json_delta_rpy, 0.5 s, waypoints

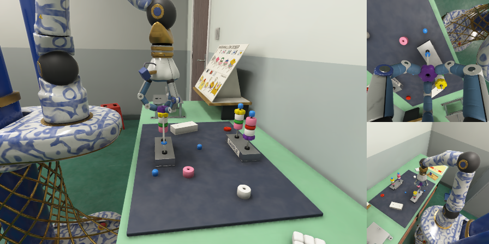R 384 -148 181, 0 0 -100, -50 87 0, 32, tips 0 -24 132, 21 12 132, -21 12 132. Base. Camera 361 -712 353, 14 93 -35, 99 -14 2

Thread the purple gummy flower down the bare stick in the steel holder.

{"arm": {"position": {"x": -1.2, "y": -1.5, "z": -24.9}, "rotation": {"roll": -0.1, "pitch": 0.0, "yaw": -0.1}, "grip": 0.12, "thumb": {"thumb_x": 0.0, "thumb_y": 3.3, "thumb_z": -1.7}, "index": {"index_x": -5.3, "index_y": -2.9, "index_z": -2.8}, "middle": {"middle_x": 5.8, "middle_y": -2.6, "middle_z": -2.9}}, "base": {"forward": 0.3, "left": 0.5, "turn_left": 0.0}}
